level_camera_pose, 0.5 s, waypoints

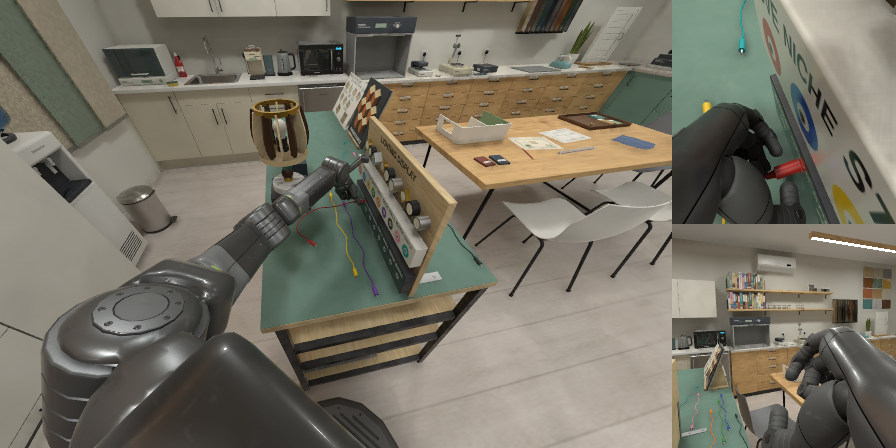R 496 157 50, -43 49 76, 44 -62 65, 15, tips 17 25 107, 17 68 108, 6 43 75, -10 40 66, -22 39 60. L 86 543 693, 49 86 -12, 18 -24 -95, 15, tips 17 -26 107, 17 -69 107, 6 -44 74, -10 -40 65, -22 -40 59. Base. Head 35 44. Camera 609, 0 69 72, 100 0 0
R624539263457549576544438565015t500500500i500500500m500500500r500500500l500500500 L522636423549586488518476405015t500500500i500500500m500500500r500500500l500500500 B500500500 E500500

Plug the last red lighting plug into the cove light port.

R624539262457549576544438565015m500500501l500500499 L502627409545587480487485402015i500499500l501501501
